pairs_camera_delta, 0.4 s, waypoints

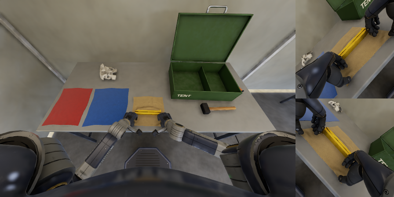R 93 170 708, -3 49 87, -27 -84 47, 32, tips 14 20 125, 21 68 126, 4 68 126, -13 68 122, -28 70 110. L -96 166 711, 2 49 87, -29 84 -46, 31, tips 14 -22 125, 21 -67 125, 4 -68 126, -13 -67 122, -27 -70 109. Base. Head 0 57. Camera 704, 0 -54 -84

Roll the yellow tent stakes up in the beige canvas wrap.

R: position x=+0 y=+1 z=+2 rotation rx=+0.0 ry=+0.0 rz=+0.0 grip=-31 thumb thumb_x=+2 thumb_y=+26 thumb_z=-6 index index_x=+0 index_y=-13 index_z=-3 middle middle_x=+0 middle_y=-8 middle_z=-2 ring ring_x=+0 ring_y=-8 ring_z=+0 little little_x=+0 little_y=-7 little_z=+0 | L: position x=+0 y=+2 z=+2 rotation rx=+0.0 ry=+0.0 rz=+0.0 grip=-31 thumb thumb_x=+3 thumb_y=-30 thumb_z=-9 index index_x=+0 index_y=+14 index_z=-4 middle middle_x=+0 middle_y=+9 middle_z=-3 ring ring_x=+1 ring_y=+6 ring_z=+0 little little_x=+0 little_y=+7 little_z=+0 | base forward=+0 left=+0 turn_left=+0.0 | head pan=+0.2 tilt=-0.1
